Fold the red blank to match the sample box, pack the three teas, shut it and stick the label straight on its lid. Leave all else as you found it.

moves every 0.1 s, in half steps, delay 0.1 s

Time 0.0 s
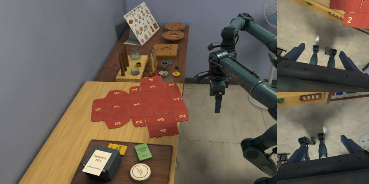C535 R600683542501600500507500600110e639638606 L565672466499600500507500600110e602629401

hold
R500496500 L500496500
R500486500e500486500 L500486500e500486500
R500474500e500472500 L500472500e500472500
R500462500e500460500 L500460500e500460500
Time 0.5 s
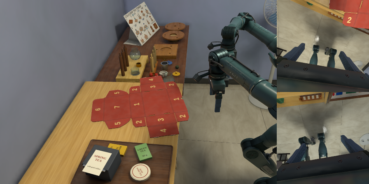C535 R600680542501600500507500600110e639635606 L565668466499600500507500600110e602626401

R500452500e500456500 L500452500e500456500
R500444500e498452499 L500446500e501452503
R500450500e500454500 L500452500e502454501
R500458500e500458500 L500458500e500458500
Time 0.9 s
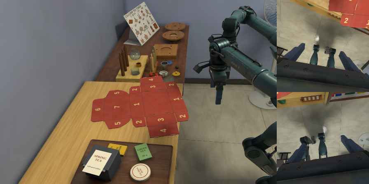C535 R600669542501600500507500600110e639626606 L565658466499600500507500600110e602617401

R500460500e500458500 L500460500e500458500
R500458500e500458500 L500458500e500458500
R500458500e500458500 L500458500e500458500
R500460500e500458500 L500460500e500460500
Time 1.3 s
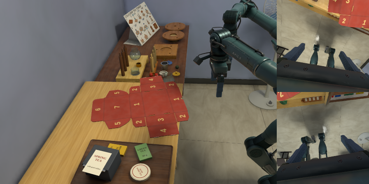C535 R600660542501600500507500600110e639617606 L565649466499600500507500600110e602608401

R500462500e500460500 L500462500e500460500
R500460500e500460500 L500460500e500460500
R500460500e500460500 L500460500e500460500
R500460500e500460500 L500460500e500460500
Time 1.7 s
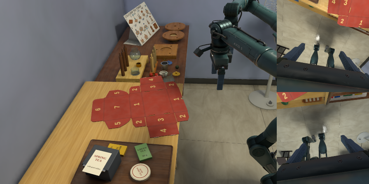C535 R600651542501600500507500600110e639608606 L565640466499600500507500600110e602599401

R500464500e500462500 L500464500e500462500
R500470500e499466502 L500470500e499466497
R500484500e499476502 L500484500e499476497
hold
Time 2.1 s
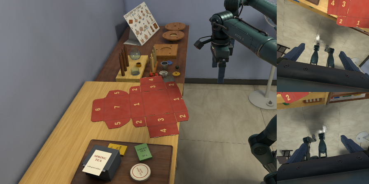C535 R600645542501600500507500600110e639601606 L565634466499600500507500600110e602592401

R500500500 L500500500
hold
hold
hold
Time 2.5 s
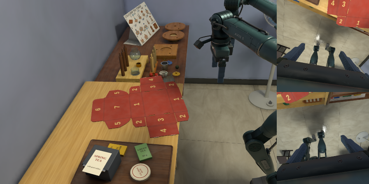C535 R600645542501600500507500600110e639601606 L565634466499600500507500600110e602592401

B503500500
B511498500
B523496500
B536494500
B547492500
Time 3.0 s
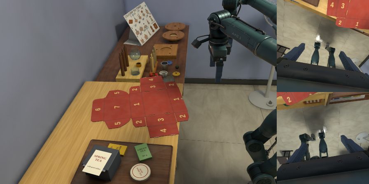C535 R596645543500600500507500600110e635601607 L562634467499600500507500600110e597592402

B555491501
B561490501
B564490501
B565489500
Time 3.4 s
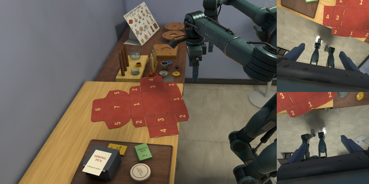C535 R570645549501600500507500600110e605601614 L536634473499600500507500600110e569592409

B563489500
B559490500
B551492501
B542493501
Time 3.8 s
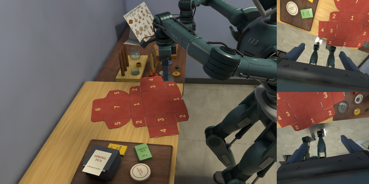C535 R543645556501600500506500600110e580601620 L509634480499600500507500600110e544592415

B532495500
B521497500
hold
hold
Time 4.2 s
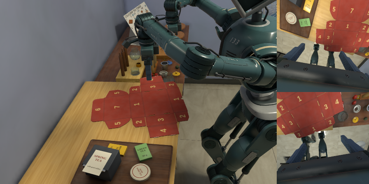C535 R531645558501600500506500600110e570601622 L497634482499600500507500600110e534592417

hold
hold
hold
hold
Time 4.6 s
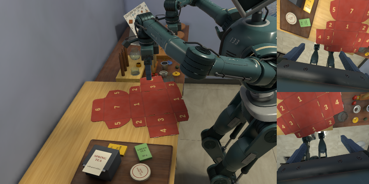C535 R532645558501600500506500600110e571601622 L498634482499600500507500600110e535592417

hold
hold
R501502498498502499500
R503504495496504498500
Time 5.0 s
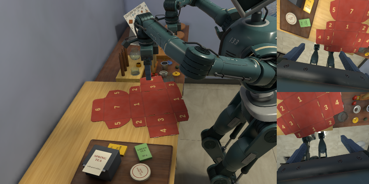C535 R532645558501600500507500600110e571601622 L498634482499600500507500600110e534592417

R506506489492508494500
R507508483488514489500
R510508476484518487500
R513510471481524484500e495522504
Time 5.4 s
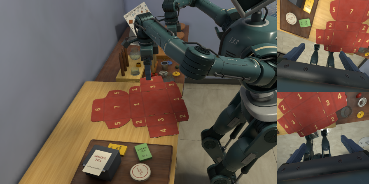C535 R533647554507599491516508598110e570602622 L498634482499600500507500600110e534592417

R516510465478530477500e494526503
R516510461474534473500e495530504
R517506455472540467500e497532505
R517500450471546460500e497534505
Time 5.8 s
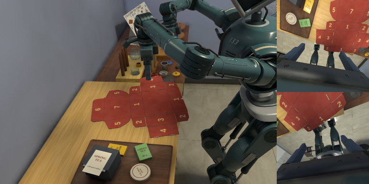C535 R537649546521593470543519588110e569609623 L498634482499600500507500600110e534592417

R515494449469550455500e498536504
R511488449469554448500e504542509
R502480452469558439500e503544506
R494472454469560430500e507546508
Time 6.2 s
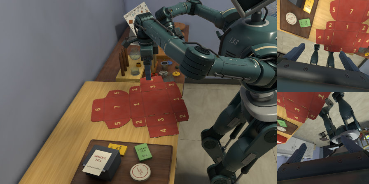C535 R539647536534576444575514564110e569615624 L498634482499600500507500600110e534592417

R484468458470562424500e512544508
R472464467470562415500e514546507
R456460480471562404500e515552506
R441462492470560397500e518550505
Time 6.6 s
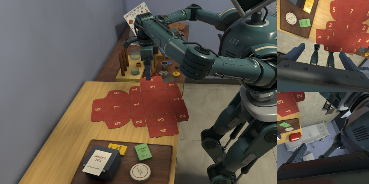C535 R535640528535538415592471525110e571624625 L498634482499600500507500600110e534592417

R425468506468558389500e525544508
R410478526465556381500e529542508
R400492545461552376500e532542508
R393510564456548371500e536546505
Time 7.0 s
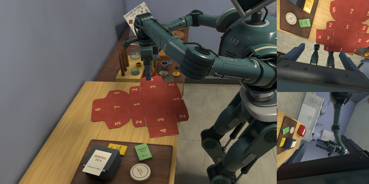C535 R515634533502491400535407509110e578636627 L498634482499600500507500600110e534592417

R387530583450544370500e536540505
R383552604442542369500e538538504
R381576621433544368500e537534503
R379596633423548370500e530532500
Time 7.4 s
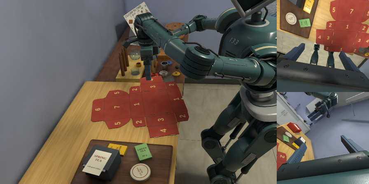C535 R490645554451474417455426549110e585644628 L498634482499600500507500600110e534592417

R379608633418552376500e515536492
R383616617417552387500e493540483
R395612585424548402500e474538475
R411606546436540415500e458534469
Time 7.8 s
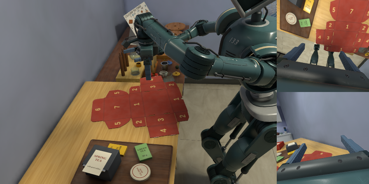C535 R466669578411496454454513588110e585652625 L498634482499600500507500600110e534592417

R426592509447530425500
R440582476457520431500
R455570452469510434500e441518458
R470558440479502440500
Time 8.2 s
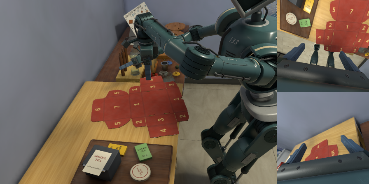C535 R454687575411531465488557581110e573656617 L498634482499600500507500600110e534592417

R486546432488492444500
R498534434500486448500
R508522441511480454500
R516514452517476459500e450466474
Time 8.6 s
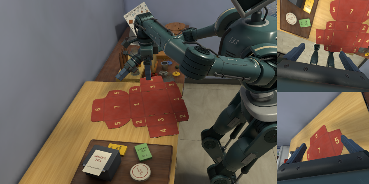C535 R453695562432560458503560580110e561654610 L498634482499600500507500600110e534592417

R524504467521474464500e455460479
R528496485526474468500e463454485
R530492502528474472500e468452488
R532488517527476474500e475454492
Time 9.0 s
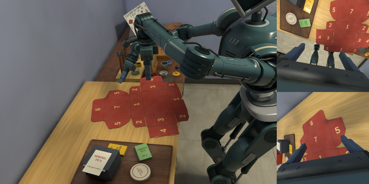C535 R459695558457581460499544590110e553645606 L498634482499600500507500600110e534592417

R534486529529480474500e479452496
R535484541528484476500e488458501
R534482547524488479500e494462503
R535482550524490481500e495460506
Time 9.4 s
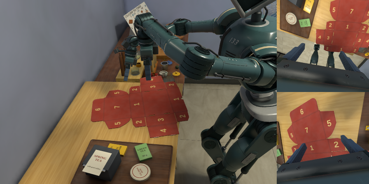C535 R466691566476593473494526596110e550636606 L498634482499600500507500600110e534592417

R532484548523492482500e497464505
R527484543520496483500e496470503
R524484537516498486500
R520488531512498490500
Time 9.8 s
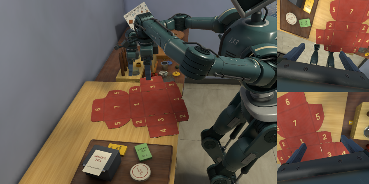C535 R472688575489598487492513599110e550629607 L498634482499600500507500600110e535592417

R514492521508498493500
R507496513505500496500
R502498505
hold
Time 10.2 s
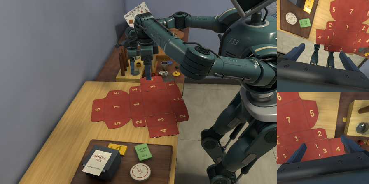C535 R474686579492599490492509599110e550628608 L498634482499600500507500600110e535592417

hold
hold
R501528498500500500460 L483554511504496502460
R501558498500500500460 L466608523504490505460
R500574500501500498460e497524492 L457634527506488505460e474556511
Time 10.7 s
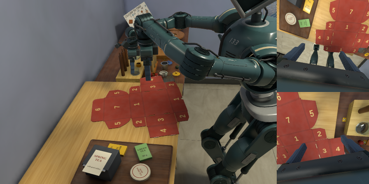C535 R474688579492599490492509599107e550629608 L496638483498600501506499600107e534594417

R499566502502500501460 L458632528508488506460e477554513
R500540500502500501461 L459632526508488506461e479558518
L460632524506490505500
L464628522506490505500
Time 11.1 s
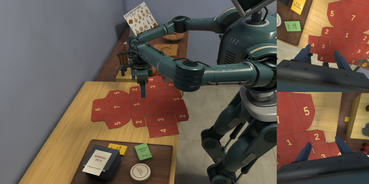C535 R474701579492599491492508599067e549634606 L486670489494600505496495600066e527610422

L472626519506492505500
L482622513e491562522
L491606504501498503500e494550520
L497566501
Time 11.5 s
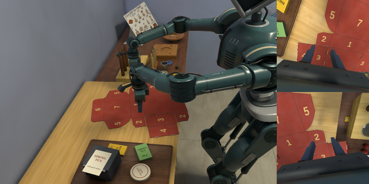C535 R474701579492599491492508599050e549634606 L481696492491599508492492599050e525623427

hold
L500500500
hold
R503506499 L498504499
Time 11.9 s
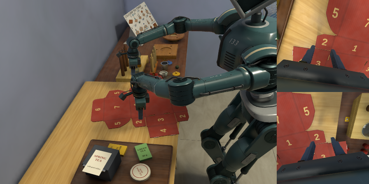C535 R474701579492599491492508599050e549634606 L481701492491599508492492599050e525625427

R509530496500498500500 L500528496
R515554492 L504554493
R517562493 L504564493
R514554494500498500500 L503554495
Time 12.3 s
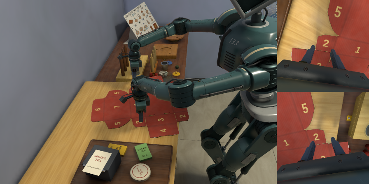C535 R476708578492599491491508599050e550638606 L482709491491599508492492599050e525630427

R511538497e502510496 L502538496
R504524497 L501522498
R500516500 L500514500
R500516500 L502516501
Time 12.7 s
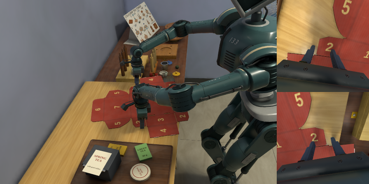C535 R478715577492599491490508599050e551640606 L482715491490599508492492599050e526632428

R497510501
hold
hold
R498506499
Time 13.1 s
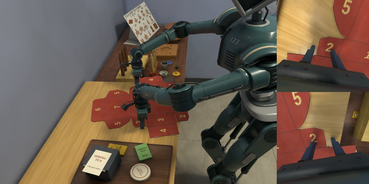C535 R478717577492599491490508599050e550641605 L482716491490599506492493599050e525633429

R498508499
R497510501
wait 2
R511508501 L512510502
R523506503 L521506502
R539506502498508499500 L521506502504506497500
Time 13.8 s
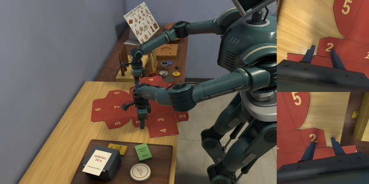C535 R479717577491599492490508599050e552641607 L482716491489599507492492599049e526632428

R550506503498516499500 L512506502504512497500
R562506503499520497500 L504506502502520496500
R570506500497524496500 L499506502501524498500
R575506498497526496500 L494506503503526499500
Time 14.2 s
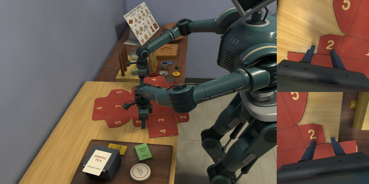C535 R489717577490599493501507600050e560640615 L484716491492599508503492600050e526633427

R573506497497526496500e544492536 L489506503502524501500
R556506497499520497500e532490526 L488506505502520501500
R538506497499514497500 L491506504504514502500
L492506503
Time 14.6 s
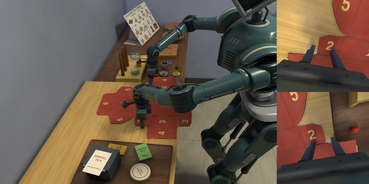C535 R502717577488599494516508598050e567638621 L484716492494599509518492598050e526634428

R507506499 L492506503503504504500
hold
hold
R506486476500500496540 L485498503502496501500
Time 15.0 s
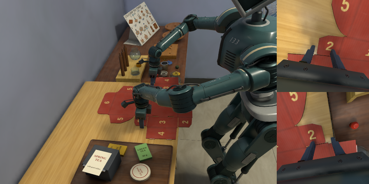C535 R503717577489599494518508598050e568638621 L483716492494599509519492598050e526634428

R512470450501500494540 L479494505502492501500
R511470422503498495540 L487500504
R516486412505496491540 L496508500
R517496405505496491535e445506454
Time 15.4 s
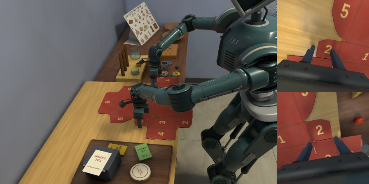C535 R506713565493600496517505598079e561638616 L481715493493599510516492598050e526634430

R517500407505496491500e445506449 L498506499e499496502
R515508415505496491500e451510447
R512516430504496493500
R506526458
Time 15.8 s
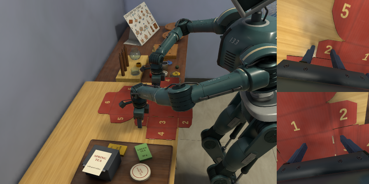C535 R509713547499600500515500599109e551640606 L481715493493599509516492598049e525633430

R501528485
R498526499500500500500
R499522502
R500520500
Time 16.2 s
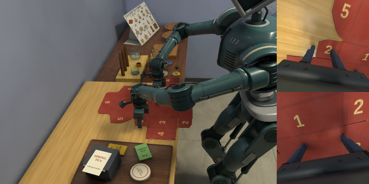C535 R510717543500600501514499599109e550642604 L481715493493599510516492598049e525633430

hold
hold
L501506507
L502504514
L503502520502502501500
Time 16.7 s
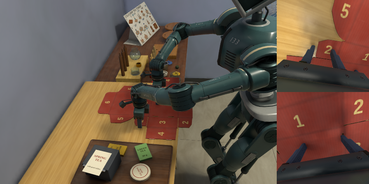C535 R510717543500600501514499599109e550642603 L481716493493599509516492598050e525633431

L504500522
L502500514
L502498514503502499500
L503494513
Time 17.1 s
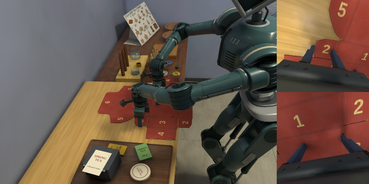C535 R510717543500600501514499599109e550642604 L481716494492599508517493598051e525633432

L502486514
L501474516508500497500
L502464519513500497500
L503460524513502497500
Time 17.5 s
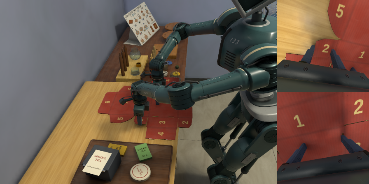C535 R510717543500600501514499599109e550642604 L481711495493599511517490598051e525632430

L505460530513502497500
L505462534513500497500
L506468537513500497500
L507474539513500497500
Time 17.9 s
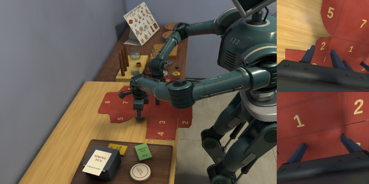C535 R510717543500600501514499599109e550642604 L482702500494598518517484597050e525629429

L505480534515502497500e500496500
L500486504521502495500e507502470
L495494470527500496490e514512438
L490504450530498495500
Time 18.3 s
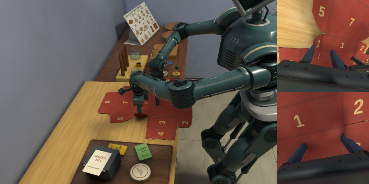C535 R510717543500600501514499599109e550642603 L482699500496595530517471594048e526629423

L488514449528500494488
L491534457522500496500
L492548469517500498500
L495556488510500498500
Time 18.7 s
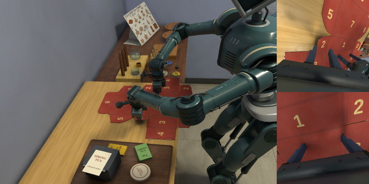C535 R510717543500600501514499599109e550643604 L481705491499589546516455588036e531637413

L499552506
L505530530
L507502544
L506476546
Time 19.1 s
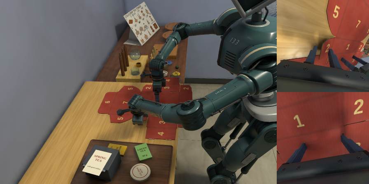C535 R510717543500600501514499599109e550643604 L482711496499588548516453587036e531641416

L504462540e489474517
L507460544e487472520
L506466548498500499500
L507478551494500499500
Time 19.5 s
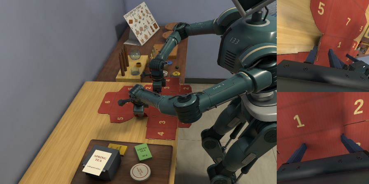C535 R510717543500600501514499599109e550642603 L483703505499588547516454587036e528636421

L508488554491500500500
L507504556490500502500
L508518554490500502500
L506532548490500502500
